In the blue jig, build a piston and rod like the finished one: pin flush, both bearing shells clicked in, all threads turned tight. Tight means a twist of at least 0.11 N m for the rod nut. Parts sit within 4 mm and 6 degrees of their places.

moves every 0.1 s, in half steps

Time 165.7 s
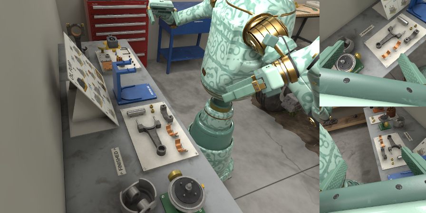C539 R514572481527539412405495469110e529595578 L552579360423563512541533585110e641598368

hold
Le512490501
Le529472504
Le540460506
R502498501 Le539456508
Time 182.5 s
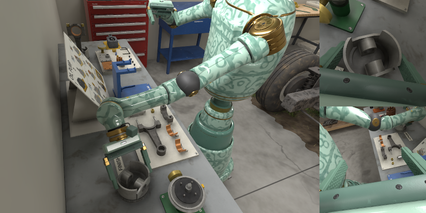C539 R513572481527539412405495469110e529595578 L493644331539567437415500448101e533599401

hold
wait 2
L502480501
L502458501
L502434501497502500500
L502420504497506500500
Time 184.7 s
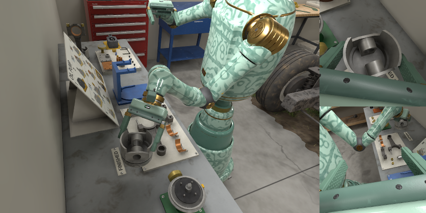C539 R513572481527539412405495469110e529595578 L492623348471568432408500539101e560626419

L503494571498536499500
L501494584500536500500
L501496597500538500500
L502496603500538500500e549518528
L502496607499538502500e552518510
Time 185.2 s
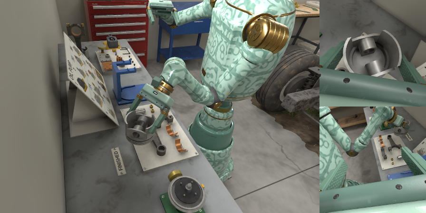C539 R513572481527539412405495469110e529595578 L493623370450568446427500568101e571631427

L503496608499538502500e552518493
L503496608500538500500e546514491
L503496608500538500500e539510486
L504496611500538500500e533508492
L504500614500538500500e529506504
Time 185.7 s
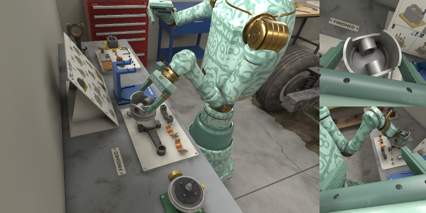C539 R513572481527539412405495469110e529595578 L494622402433567469458500591101e583634425

L502502613500536500500e526504509
L503506616500534500500e520504490
L503512616502532501500
L502520613502528501500
L501526614500524500500
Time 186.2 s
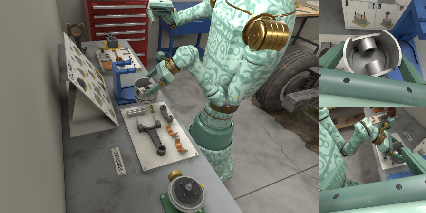C539 R513572481527539412405495469110e529595578 L494625432426567490487500599101e588635425

L502528613500522500500
L501528612500522500500
L501526604500520500500e497498515
L501524594502518501500e494498515
L502516573502514501500e489500502
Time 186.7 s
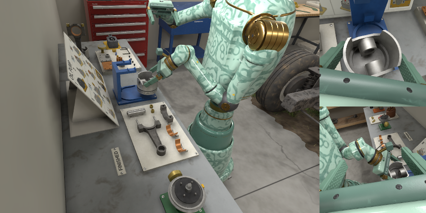C539 R513572481527539412405495469110e529595578 L495633460426567504506500600101e588635428

L502510546500510500500
L500502520
hold
hold
hold
hold
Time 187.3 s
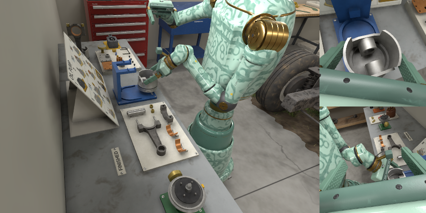C539 R513572481527539412405495469110e529595578 L495635466427567508511500599101e586635428

L486504495
L471512489
L458516482501500498500
L451518479
L452514480
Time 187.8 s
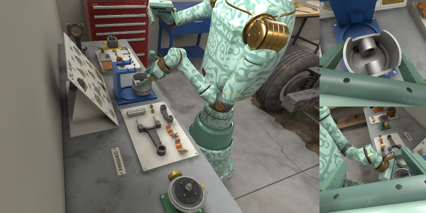C539 R513572481527539412405495469110e529595578 L486639463427568508510499599101e580634424

L458508482
L461502482
L463500483
L469496488
L478496489
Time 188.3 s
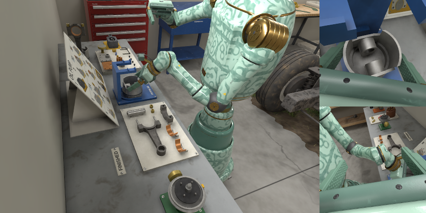C539 R513572481527539412405495469110e529595578 L475641459427568508510500599101e572632421

L486498492
L489500495
L494500495
hold
hold
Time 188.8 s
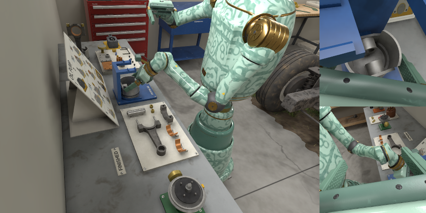C539 R513572481527539412405495469110e529595578 L473641458427568508511499599101e570631420

L500502500498500499510
hold
hold
hold
hold
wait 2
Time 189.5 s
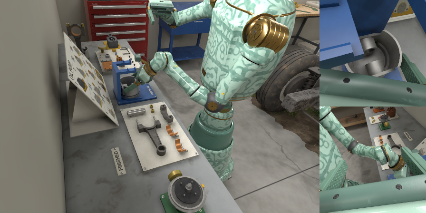C539 R513572481527539412405495469110e529595578 L472642458427568508511500599110e570631420

L513488499
L527474497e519506511
L548458495e530510519
L562446496
L570444499
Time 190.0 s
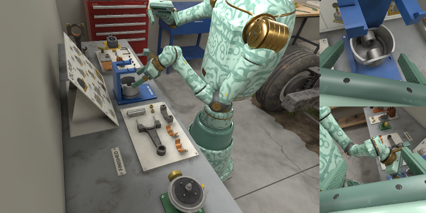C539 R513572481527539412405495469110e529595578 L481634457427568508511500599110e576633423

L569450500
L553466501
L535480503
L516490502
hold
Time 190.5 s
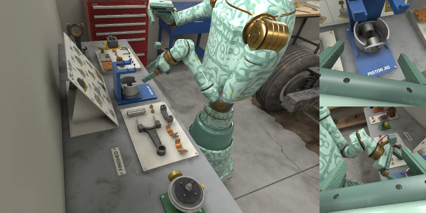C539 R513572481527539412405495469110e529595578 L493625457427568508511500599110e582634427

L502498501
hold
hold
R502490501e501482508 L500490500e494490488
R503476500e502460514 L500476500e485476472
R503462500e504444515 L501460498e483460463
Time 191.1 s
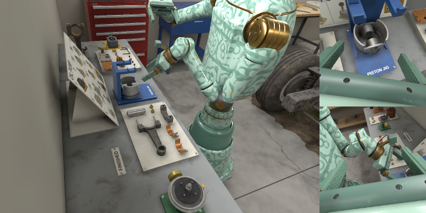C539 R514569481527539412405495469110e529591580 L493623458427568508511500599110e581632425

R503450500e503436512 L501450498502500501500e480452463
R502444501e502434511 L503446500e478450472
R500452500e503442507 L500450500e482452477
R500458500e505448504 L500456500e488452479
R500460500e506452505 L500462500e491452479
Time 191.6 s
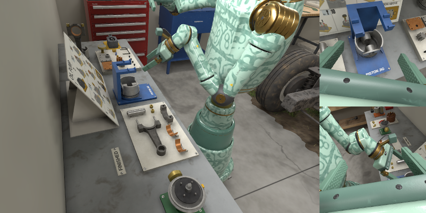C539 R514557481527539412405495469110e530575582 L493610458427568508511499599110e576619418

R500460500e506452505 L500462500e491452479
R500460500e506450505 L500460500e489450477
R500458500e504448505 L500458500e488448476
R500458500e504448505 L500458500e484446474
R500462500e506452505 L501462498e485446469
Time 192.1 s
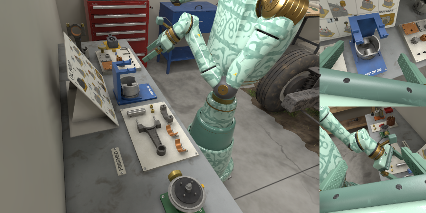C539 R514546481527539412405495469110e531562583 L493599457427568508511500599110e573606412

R500472500e508458506 L503472500e487444463
Re506474505 L500486500e487462466
L500498500e490484483
Le495498496
hold
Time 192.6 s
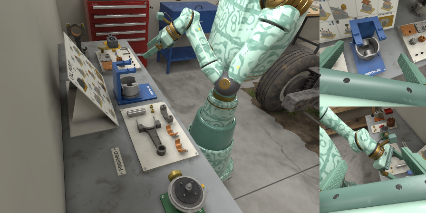C539 R513543481527539412405495469110e532556584 L493596457427568508511500599110e571598405

L500496500500500500500
hold
B501494500
B504483500
B507470500
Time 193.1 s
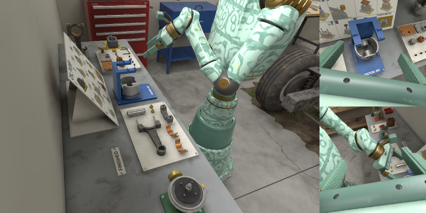C539 R513542482527540412405495469110e531556587 L493596459427568508511499599110e569598408

B509460500
B511452500
B512449500
B512449500
B511453500
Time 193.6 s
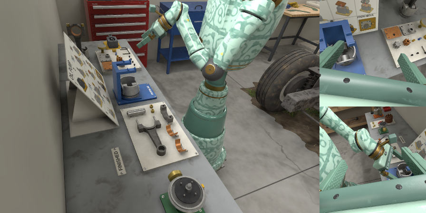C539 R504542508527539412405495469110e523556611 L484596484427568508511500599110e561598432

B509460500
B506470500
B504483500
hold
hold
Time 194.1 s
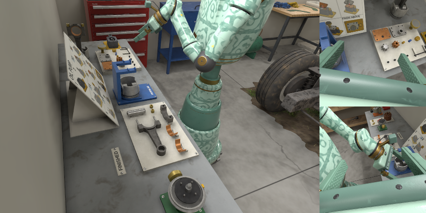C539 R500542522527539412405495469110e519556624 L480596498427568508511500599110e557598445

hold
hold
hold
hold
hold
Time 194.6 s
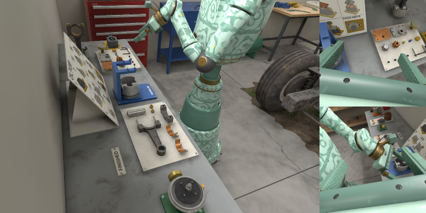C539 R500542521527539412405495469110e519556624 L480596497427568508511500599110e557598445

hold
hold
hold
L504502481501492498500
L508506459505484496500
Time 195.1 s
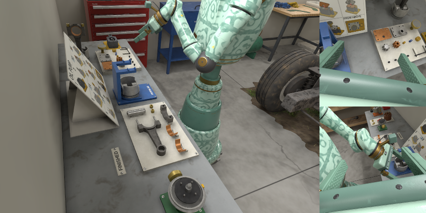C539 R500542521527539412405495469110e519556624 L480596497427568508510499599110e558598445

L514508436508474496500
L517510421509468494500
L519512412509464491500
L518514410509464491500
L518514410510464493500
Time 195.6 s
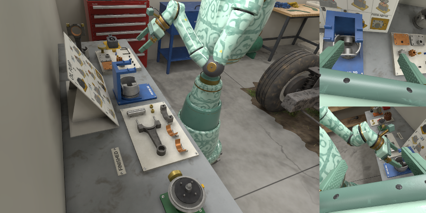C539 R500542521527539412405495469110e519556624 L484599478431572494484492598110e567601442

L518512410509462494500e533510502
L520512411507462493500
L520514414509464491500
L518516417509464491500
L518516417509462491500
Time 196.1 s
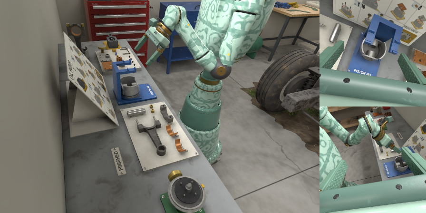C539 R500542521527539412405495469110e519556624 L489603452442578478449486585110e574603442

L519518422509464491500
L519518425509464494500
L518520427509464494500
L519524430509464491500
L516524433509464491500
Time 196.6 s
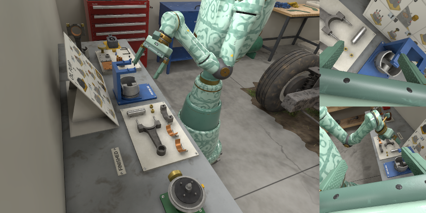C539 R500542521527539412405495469110e519556624 L493607434455584469426484565110e576603444

L517526436507464493494
L517528438509464494500
L517528438510462493481
L517530443509462491500
L516532447509464491486
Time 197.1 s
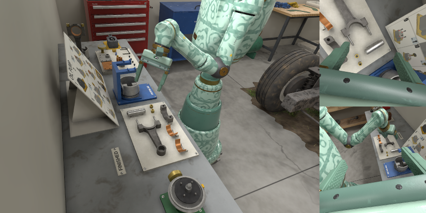C539 R500542521527539412405495469110e519556624 L497616416474590464406486532089e573603446

L515534449509464494500
L515534452509464494487
L515534452509464491500
L514534453509464491486
L513536455509464494500
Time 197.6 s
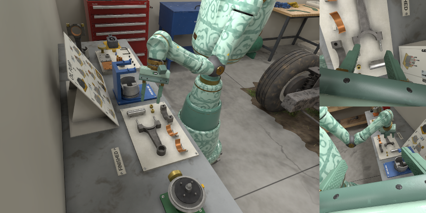C539 R500542521527539412405495469110e519556624 L501625403492594467400491498048e567602445

L514536456509464494500
L514536456509464494500
L514534456507466493500
L511528464507472493500
L508520476505478496500
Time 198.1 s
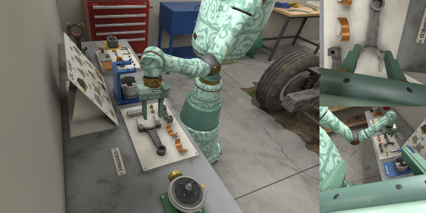C539 R500542521527539412405495469110e519556624 L505635391508596475406499467048e561598441

L504508488
L504502495500496500500
hold
hold
L501512496
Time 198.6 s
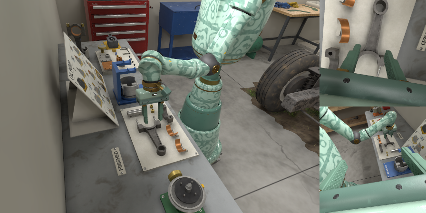C539 R500542521527539412405495469110e519556624 L505636390510597476408500462048e560598440

L504528491
L507540487
L507546487
L505546486
L505544489
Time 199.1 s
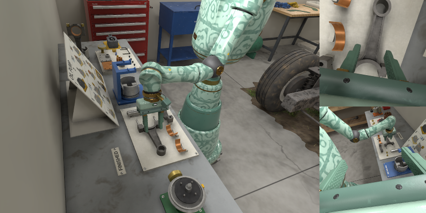C539 R500542521527539412405495469110e519556624 L506645387510597476408500462048e563598435

L504538491
L503528492
L501514496
L500504500
hold
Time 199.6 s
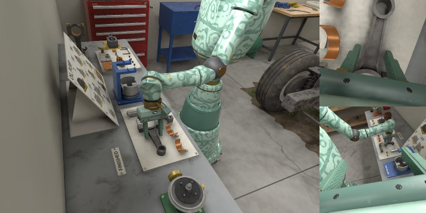C539 R500542521527539412405495469110e519556624 L507653385510597476408500462048e564597433

L502498501500502500460
L502500501500500500460
L500500500500500500460
L500500500500500500490
L500500500500500500490
L500500500500500500490
hold
